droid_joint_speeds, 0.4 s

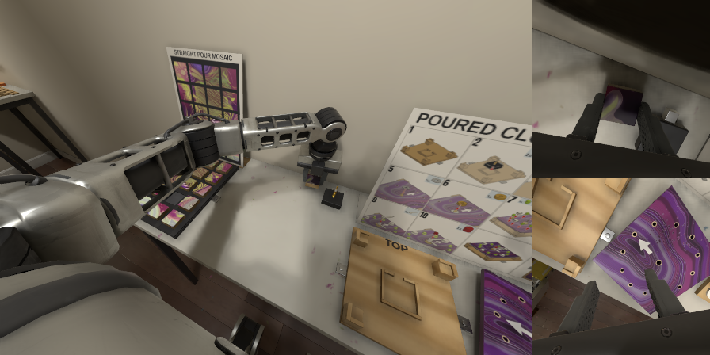R joints 75 87 -68 133 -85 96 3, 297 -324 131, 0 0 -100, 69 -72 0, 58. L joints 74 17 -79 74 65 -88 63, 546 69 34, 17 3 -98, 13 -99 0, 41. Torso joints 376. Base. Head 25 44. Camera 115 35 433, 65 30 -69, 42 -91 0

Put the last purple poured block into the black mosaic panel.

[0.00, 0.00, 0.00, 0.00, 0.00, 0.00, 0.00, 0.47, 0.00, 0.61, 0.11, 0.80, 0.09, -0.28, 0.70, 0.72, 0.000, 0.000, 0.000, 0.000, 0.00, 0.00]
